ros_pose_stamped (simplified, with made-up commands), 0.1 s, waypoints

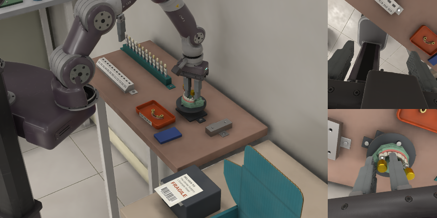R 418 -384 100, 0 0 -100, -5 100 0, 25. L 409 -62 254, 0 0 -100, 0 -100 0, 94. Base. Camera -865 -1059 1061, 69 43 -58, 50 -86 -4
right_pose: {position: {x: 0.4182, y: -0.3836, z: 0.0995}, orientation: {x: 0.025, y: -1.000, z: -0.001, w: 0.001}}
right_gripper: {position: 0.0249}
left_pose: {position: {x: 0.4095, y: -0.0619, z: 0.2536}, orientation: {x: -1.000, y: 0.000, z: 0.001, w: 0.001}}
left_gripper: {position: 0.0940}
base: {forward: 0.0000, left: 0.0000, turn_left: 0.000}

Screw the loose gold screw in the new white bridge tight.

right_pose: {position: {x: 0.4175, y: -0.3832, z: 0.1002}, orientation: {x: 0.287, y: -0.958, z: -0.001, w: 0.001}}
left_pose: {position: {x: 0.4097, y: -0.0623, z: 0.2535}, orientation: {x: -1.000, y: 0.000, z: 0.000, w: 0.000}}
base: {forward: 0.0001, left: -0.0001, turn_left: -0.001}
